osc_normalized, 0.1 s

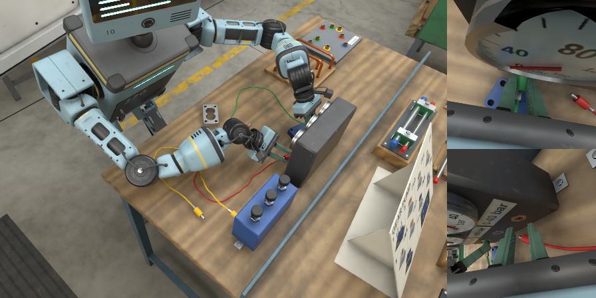R 640 165 55, 65 56 -52, 4 -71 -71, 21. L 637 342 57, 53 2 -85, 6 -100 1, 16. Base. Camera 899 -490 928, -38 48 -79, 72 69 6

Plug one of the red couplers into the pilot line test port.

[0.000, 0.000, 0.000, 0.000, 0.000, 0.000, 0.62, 0.000, 0.000, 0.000, 0.000, 0.000, 0.000, 0.99, 0.000, 0.000, 0.000]
